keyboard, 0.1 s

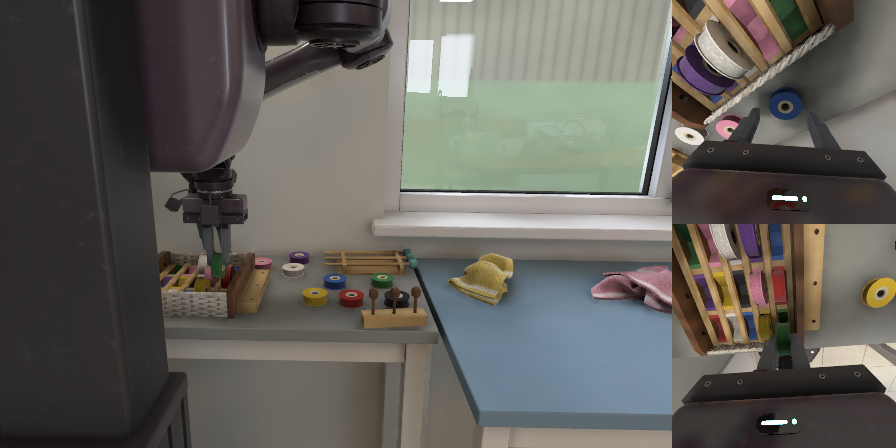R -222 305 848, 0 100 0, 100 0 -1, 17. L -288 365 1087, 12 98 13, -75 1 66, 68. Camera 411, 0 27 96, 100 -1 0

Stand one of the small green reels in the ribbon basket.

R> x17
